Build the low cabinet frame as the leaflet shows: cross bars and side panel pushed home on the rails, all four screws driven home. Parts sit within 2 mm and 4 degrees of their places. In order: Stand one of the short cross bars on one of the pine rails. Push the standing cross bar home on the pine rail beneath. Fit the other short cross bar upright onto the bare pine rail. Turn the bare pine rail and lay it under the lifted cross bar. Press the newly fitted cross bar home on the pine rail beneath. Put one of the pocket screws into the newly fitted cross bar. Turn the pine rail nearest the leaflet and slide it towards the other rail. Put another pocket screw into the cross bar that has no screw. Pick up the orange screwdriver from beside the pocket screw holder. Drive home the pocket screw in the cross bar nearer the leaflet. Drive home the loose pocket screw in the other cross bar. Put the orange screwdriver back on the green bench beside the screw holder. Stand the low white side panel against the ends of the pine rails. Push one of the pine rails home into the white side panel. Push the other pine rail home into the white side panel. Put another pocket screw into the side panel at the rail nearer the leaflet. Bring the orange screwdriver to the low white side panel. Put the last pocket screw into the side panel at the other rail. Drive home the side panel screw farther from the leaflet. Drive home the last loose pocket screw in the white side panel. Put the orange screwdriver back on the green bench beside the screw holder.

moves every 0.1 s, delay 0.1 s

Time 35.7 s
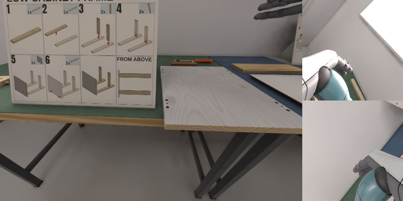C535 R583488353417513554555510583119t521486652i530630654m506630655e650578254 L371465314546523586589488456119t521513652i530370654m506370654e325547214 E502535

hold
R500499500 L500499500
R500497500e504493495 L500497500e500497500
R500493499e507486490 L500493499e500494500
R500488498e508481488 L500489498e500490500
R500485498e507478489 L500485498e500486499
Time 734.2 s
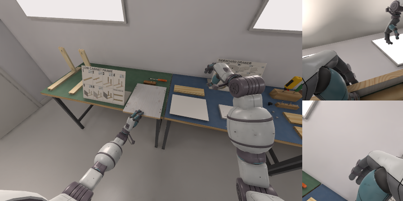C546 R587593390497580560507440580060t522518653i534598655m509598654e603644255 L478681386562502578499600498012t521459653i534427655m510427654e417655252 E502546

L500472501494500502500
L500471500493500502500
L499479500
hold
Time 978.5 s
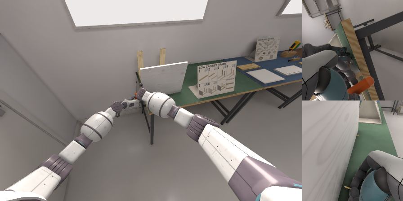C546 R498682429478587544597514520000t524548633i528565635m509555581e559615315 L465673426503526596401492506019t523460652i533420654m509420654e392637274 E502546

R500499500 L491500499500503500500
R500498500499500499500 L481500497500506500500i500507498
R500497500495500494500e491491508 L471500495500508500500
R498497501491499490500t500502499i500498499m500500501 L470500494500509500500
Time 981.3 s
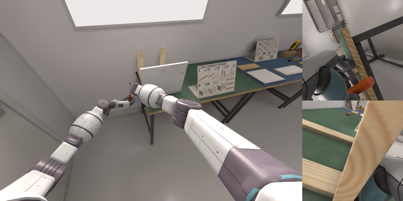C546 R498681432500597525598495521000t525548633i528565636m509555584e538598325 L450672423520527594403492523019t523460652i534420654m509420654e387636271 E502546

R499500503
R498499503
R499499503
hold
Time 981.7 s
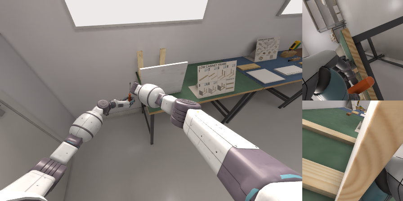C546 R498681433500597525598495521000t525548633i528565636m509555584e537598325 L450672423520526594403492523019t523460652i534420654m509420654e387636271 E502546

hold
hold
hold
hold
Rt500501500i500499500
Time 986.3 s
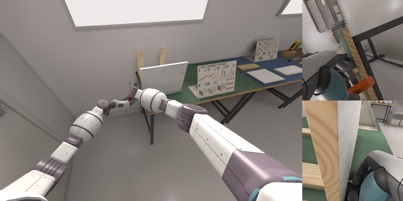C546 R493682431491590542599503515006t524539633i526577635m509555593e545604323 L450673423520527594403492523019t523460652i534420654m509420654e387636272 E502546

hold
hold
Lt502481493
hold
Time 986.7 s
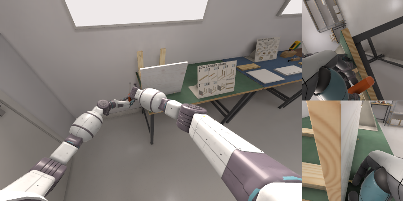C546 R493682431491590542599503515006t524539633i526577635m509555593e545604323 L450672423520526594403492523019t523460652i534420654m509420654e387636272 E502546

R501499499i500499501
R501497496
R505494492501500500500
R510491486502500501500
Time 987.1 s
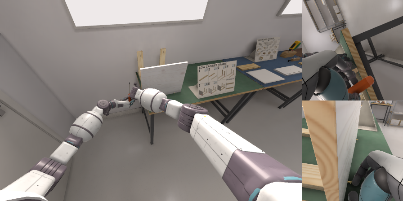C546 R493681430491590543599503515006t524539633i526576636m509555593e546604323 L450673423520526594403492523019t524459652i534419654m509420654e388636272 E502546

R519487477504500501500
R526481469506500502500i500500499e560507492
R530478464508500502500e565505489
R532477463508500503500e562503486
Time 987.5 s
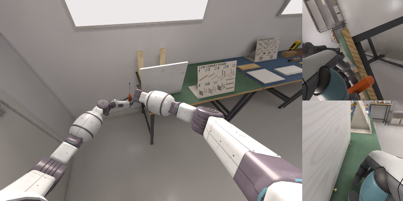C546 R501675420489587549599504515005t524539633i526576635m509555593e563606320 L450673423520527594403492523019t524459652i534419654m509420654e388636271 E502546

R531479463507500503500e557503482
R531478463507500502500e554501481
R530479462507500502500e549509475
R530479462507500502500e543522464
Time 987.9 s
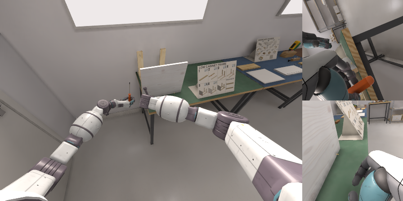C546 R513665406486580558599506516005t524539633i526576635m509555593e587607314 L450673423520527594403492523019t524459652i534419654m509420654e388636272 E502546

R531478463507500502500e537532454
R531478463508501502500e532535448
R529481466508501502500e526532450
R523485472507501501500e520525458
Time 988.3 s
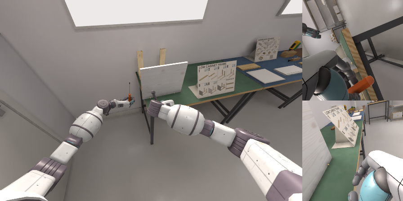C546 R525656391483574566598508516005t524539633i526576635m509555593e603618297 L450672423520527594403492523019t524459652i534419654m509420654e387636272 E502546

R515489482505500501500e512516472
R507495492e505508486 Lt500482494
hold
hold
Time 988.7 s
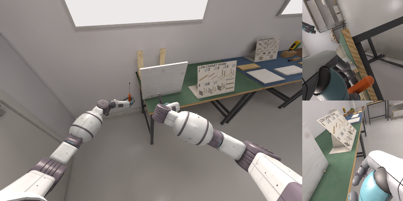C546 R530652385482570569598508517005t524539633i526576635m509555593e609625285 L450672423520527594403492523019t524459652i534419654m509420654e387636272 E502546

hold
hold
hold
hold
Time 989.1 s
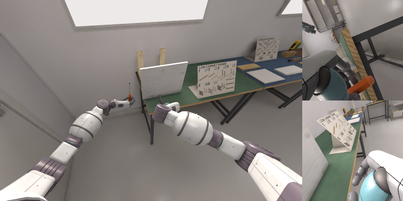C546 R530652385483570570598508517005t524539633i526576635m509555593e609625284 L450672423520526594403492523019t524460652i534419654m509420654e387636271 E502546

R500501499
hold
hold
hold
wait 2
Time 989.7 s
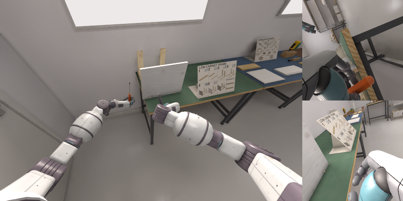C546 R530652384483570570598508517005t524539633i526576635m509555593e609625284 L450672423520526594403492523019t524460652i534419654m509420654e387636271 E502546

R500500500499500499500
R500501500499499498500
R499502499499497497500
R499503499498496496500e500501499
R499503498497496495500
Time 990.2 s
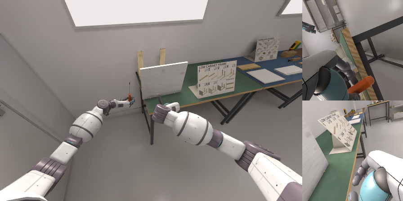C546 R530653384483571568598506518005t524539633i526576635m509555593e609625284 L450672423520526594403492523019t524460652i534419654m509420654e387636271 E502546

R499504498497495495500e499501499
R498504498497494494500e500501498
R498505497496494492500e499501498
R498505497495493491500e499501499
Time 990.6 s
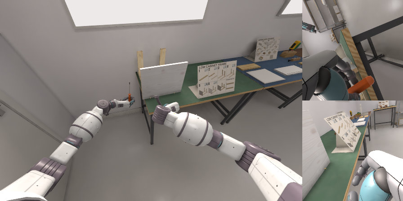C546 R530654383484575564597499525005t524539633i526576635m509555593e609625284 L450672423520526594403492523019t524460652i534419654m509420654e387636271 E502546

R499506497495492490500e500501499
R499507496494491490500e501501499
R499508496494490489500e501501499
R499507496493490488500e500500499
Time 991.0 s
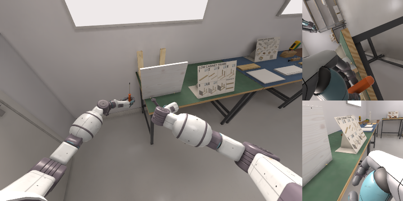C546 R529657382488581557593488536005t524539633i526576635m509555593e609626284 L450673423520527594403492523019t524460652i534419654m509420654e387636271 E502546

R499509495493489487500e500501498
R499508494492489486500e500501498
R500510493492488485500e500502498
R500509494491487484500e500502498
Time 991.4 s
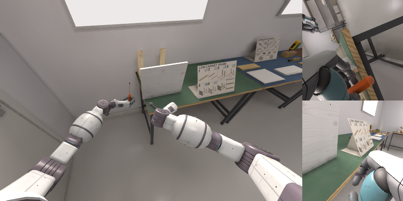C546 R529661379496588547583477551005t524539633i526576635m509555593e609626283 L450673423520527594403492523019t524460652i534419654m509420654e387636272 E502546

R501510493491487484500e500501498
R501509493491486483500e500501498
R502510492490486482500e500501498
R502511491489485481500e500502498
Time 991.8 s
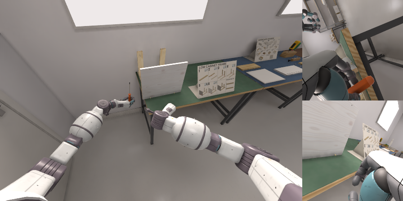C546 R530665376510593536566467568005t524539633i526576635m509555593e608626283 L450672423520526594403491523019t524460652i534419654m509420654e387636272 E502546

R503509492490485480500e500502498
R504509492489485480500e500502498
R505509491489485479500e500502498 Lt499482494
R505508491488484478500e500501497
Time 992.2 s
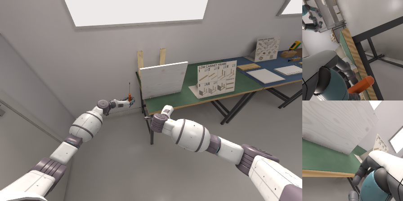C546 R532669372530592526540463584005t524539633i526576635m509555593e608627282 L450672423520527594403492523019t524460652i534419654m509420654e387636271 E502546

R506508491488484477500e500501497
R506507492488484477500e500501498
R507507492487484476500e500502497
R507506492487484476500e500503497
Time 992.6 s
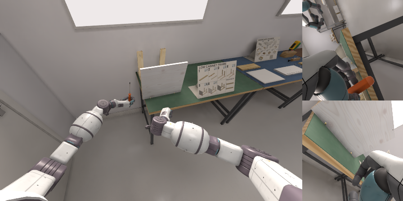C546 R535672369553582521509470595005t524539633i526576635m509555593e608628281 L450672423520526594403492523019t523460652i534419654m509420654e388636272 E502546

R507504493487484475500e500502498
R507504493487484475500e500502498
R507502494487484474500e500502498
R507500494487484474500e500501497
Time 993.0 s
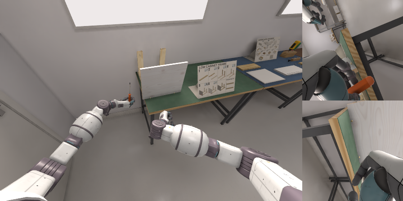C546 R539673366574564522480490597005t524539633i526576635m509555593e608628280 L450673423520527594403492523019t523460652i534419654m509420654e387636271 E502546

R507501494487484473500e500502497
R507499496487484473500e500502497
R506499496487485473500e499502497
R504498497487485472500e499502498
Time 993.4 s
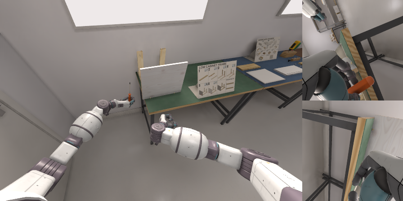C546 R543672364587537531460519590005t524539633i526576635m509555593e608629279 L450672423520527594403492523019t523460652i534419654m509420654e387636271 E502546

R503497497487485472500e499502498
R502498497487485472500e499503497
R501496498487486472500e500502498
R500496499487486472500e499501498
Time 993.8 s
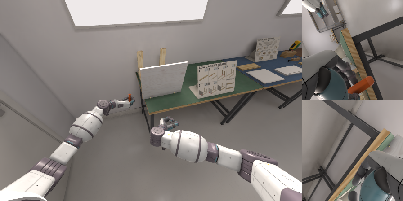C546 R544669363589509545457551575005t524539633i526576635m509555593e608630278 L450673423520527594403492523019t523460652i534419654m509420654e387636271 E502546

R499496499488487472500e499502498
R498496500488487472500e499502497
R496497499488487472500e499502497
R495496500489487472500e500502498
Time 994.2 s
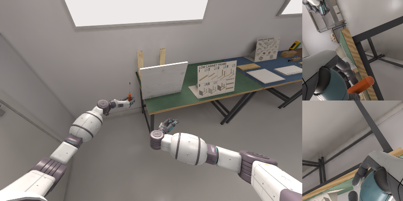C546 R543667364577485562470577556005t524539633i526576635m509555593e608630277 L450673423520527594403492523019t523460652i534419654m509420654e387636271 E502546

R494496500489488473500e500502498
R493497500489488473500e499502498
R491497500490489474500e499501498
R491499500490489474500e499502498
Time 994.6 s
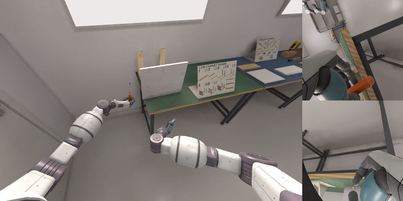C546 R540665364556470577494592539005t524539633i526576635m509555593e608631276 L450672423520527594403492523019t523460652i534419654m509420654e387636271 E502546

R491500499491489474500e499502497
R491500499491490475500e500502497
R490500499492490476500e500501498
R490503499491491476500e499502498
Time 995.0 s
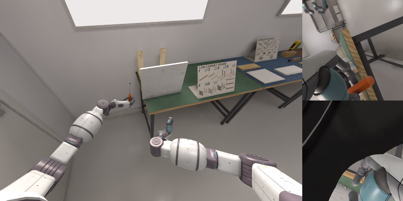C546 R535664365532465588523593528005t524539633i526576635m509555593e608632275 L450672423520526594403492523019t523460652i534419654m509420654e387636272 E502546

R490502499492491477500e500502498
R490501499493492478500e500501498
R490503497493492479500e500502498
R490504497493493479500e500501498
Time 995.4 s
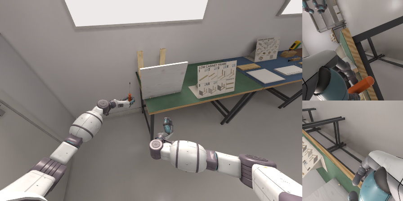C546 R530665365509469595549584522005t524539633i526576635m509555593e608632274 L450672423520527594403492523019t523460652i534419654m509420654e387636271 E502546

R491504498494493480500e500501498
R491503498495493482500e500501498
R492504498495494483500e500501498
R492504497495494484500e500501498
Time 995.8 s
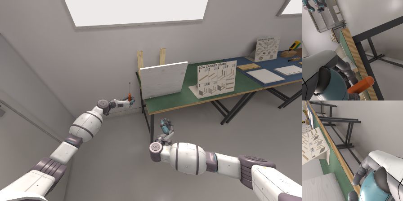C546 R526667364492478597569569522005t524539633i526576635m509555593e608633274 L450672423520526594403492523019t523460652i534419654m509420654e387636272 E502546

R493504498495495484500e500500499
R493505497496495486500e500501499
R494504498496495487500e500501499
R495503498497496488500e501501499
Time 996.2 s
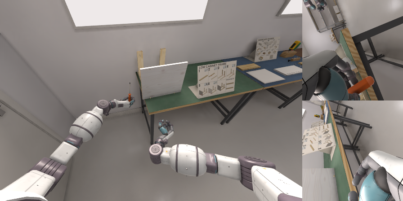C546 R522669363481487597581554523005t524539633i526576635m509555593e608633273 L450673423520527594403492523019t523460652i534419654m509420654e387636271 E502546

R496503498497497489500e500500499
R496503498498497491500e500501499
R496502499498497492500e500500499
R497503498498498493500e500500499
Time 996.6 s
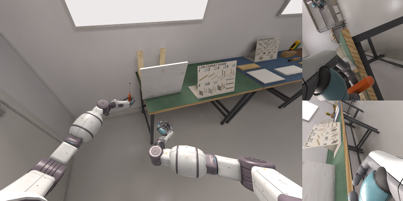C546 R520670362475495597587542525005t524539633i526576635m509555593e608633273 L450672423520526594403492523019t523460652i534419654m509420654e387636271 E502546

R498502499498498495500
R498502499499499496500
R499502499499499497500
hold
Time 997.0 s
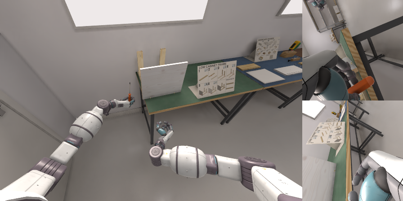C546 R519672362472499596590536526005t524539633i526576635m509555593e608633273 L450673423520527594403491523019t523460652i534419654m509420654e388636272 E502546

hold
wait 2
Rt500499502i500503504m499500502
Rt500489511i499515514m499502516
Rt501474519i500535520m498516541
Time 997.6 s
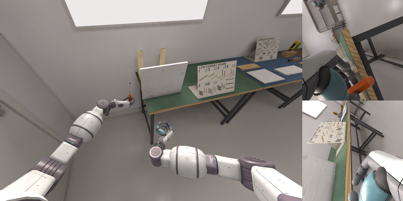C546 R518672362472500596590535527006t524539634i526577636m509554593e608633273 L450673423520527594403492523019t523460652i534419654m509420654e388636272 E502546

Rt499457517i505545514m499553556
Rt498459508i507533505m501565544
Ri507515499m502557521
Rt498488498i504507498m502532503
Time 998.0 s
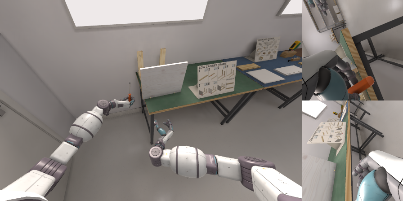C546 R518672362472500596590535527090t524499654i530622655m507597651e608633273 L450673423520527594403492523019t523460652i534419654m509420654e388636272 E502546

Rt499495499i502505499m501514500
hold
Rt500504501i500498501m500499500
Rt500510501i500491501m500494500 L504501495497499499500
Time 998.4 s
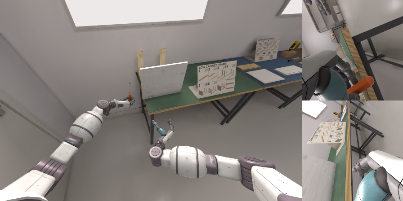C546 R518672362472500596590535527119t522487652i534630654m509629655e608633273 L450673423520527594403492523019t523460652i534419654m509420654e388636272 E502546

Rt500512501i500488501m500491500 L510502487493497499500e485493496
Rt499512500i500489500m500489500 L518501478488495499500e475486496
Rt499511500i500490500m500489500 L525499471484495498500e470480499
Rt499511500i500490500m500489500 L530497468482495497500
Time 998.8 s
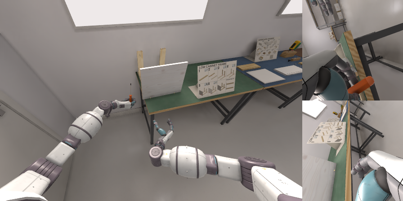C546 R518672361472500596590535527100t522499653i534617655m509621655e608633273 L453674418517535592402494520019t523460652i534419654m509420654e382633270 E502546

R500500500t500511500i500489500m500489500 L531496467482495496500
Rt500512500i500490500m500489500 L532494468482495496500
Rt500511500i500490500m500489500 L532494469482495496500
Rt500510500i500490500m500489500 L534493472482495495500
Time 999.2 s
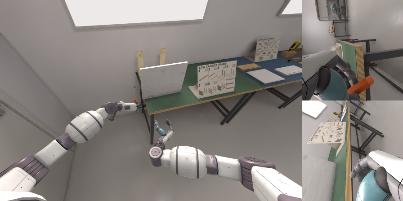C546 R518672361472500596590535527073t521512653i533605655m509607655e608633273 L465673405512555582401502512019t523460652i534419654m509420654e374626271 E502546

Rt500509500i500489500m500489500 L535493473482495495500
Rt500499500i500499500m500499500 L536493477481495496500
Rt500497500i500499500m500499500 L537494481481494497500
R499502503501500496500t500499500i500498500m500498500 L537495487480493497500
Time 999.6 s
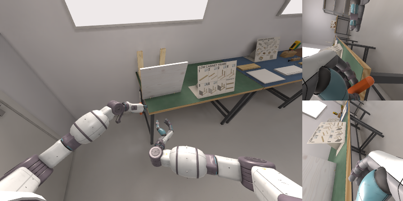C546 R518672361472500596590535527051t521523653i533593655m509595655e608633273 L479671393510574567401510504019t523460652i534419654m509420654e378629272 E502546

R498505506503500490500t500504500m500495500 L535498492480493498500
R497507509504500486500m500495500 L532500498480493499500
R497508510504500486500i500498500m500499500 L530503502480493500500e536506525
R497508510504500486500t501500500i500499500m500499500 L529504504480493500500
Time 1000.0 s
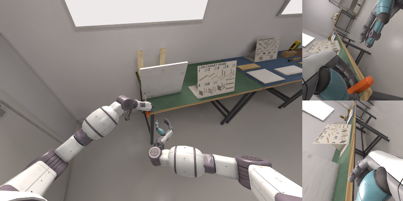C546 R518673363472500596593523527049t521523653i533592655m509592655e605633275 L492671389506589546401512491019t523460652i534419654m509420654e390632280 E502546

R497507510504500486500t500501500i500500499 L527505507481493500500
R497507509504500486500 L525505510481493501500
R497507509504500486500i500501500 L524507511480494502500
R498508509504500486500 L520506511482495502500
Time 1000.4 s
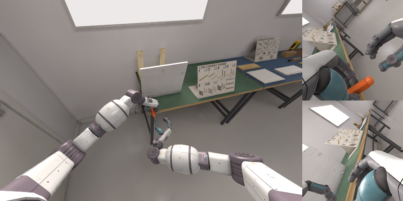C546 R516676368472500596596503528047t521524653i533591654m509592655e600634279 L503673390502598520403507478019t523460652i534419654m509420654e404633291 E502546

R497508510504499486500 L515505510486496501500
R498505507503500490500 L508503506492497500500
R499502503501500495500
R499500499 L500499500
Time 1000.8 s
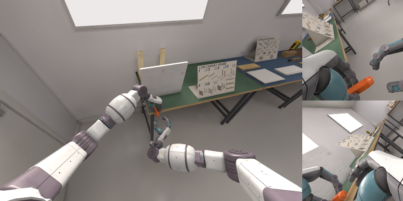C546 R515679371472500596595484528047t521524653i533592655m509591655e596634281 L510676393500600500404500472019t523459652i534419654m509420654e415630300 E502546

hold
hold
L499502503499500500500
L498504505
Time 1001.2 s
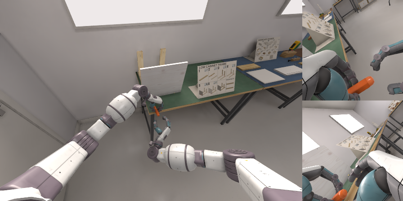C546 R515679371472500596594483528047t521524653i533592655m509591655e596634282 L510676393500600500404500472019t523460652i534419654m509420654e416630300 E502546

L497504506498501499500
L498504505498501499500
hold
hold
